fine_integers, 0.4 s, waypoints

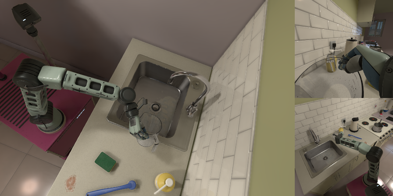R 917 82 1122, 75 -3 -66, 29 -89 36, 0, tips 13 35 104, 19 45 106, 4 44 105, -10 40 102, -23 41 92. Camera 932 -141 1997, -12 41 -90, 85 51 12
91708,8217,112227,26070,6199,11672,0,1322,3475,10414,1855,4483,10621,409,4425,10471,-992,3980,10173,-2296,4057,9161

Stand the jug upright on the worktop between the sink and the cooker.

91840,-2248,109694,28656,4559,12230,0,1266,6301,8818,1547,2478,9645,415,3994,10326,-892,3380,9873,-2264,4037,9128
